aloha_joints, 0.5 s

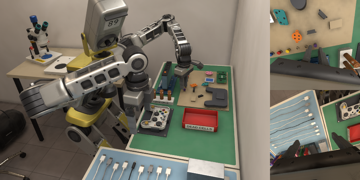R joints 158 60 -131 105 -56 103 -143, 354 -317 247, 0 0 -100, 0 100 0, 110. L joints 114 58 -115 122 -81 80 41, 368 225 39, 0 0 -100, -34 -94 0, 22. Torso joints 278. Base. Camera 607 -848 738, -37 75 -54, 92 39 -9
[1.997, 1.005, -2.010, 2.133, -1.419, 1.388, 0.722, 0.20, 2.760, 1.044, -2.284, 1.828, -0.977, 1.806, -2.492, 1.00, 0.278, 0.000, 0.000, 0.000]

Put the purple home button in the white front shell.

[1.975, 1.003, -2.020, 2.134, -1.444, 1.369, 0.727, 0.20, 2.760, 1.044, -2.284, 1.828, -0.977, 1.806, -2.492, 1.00, 0.278, 0.000, 0.000, 0.000]
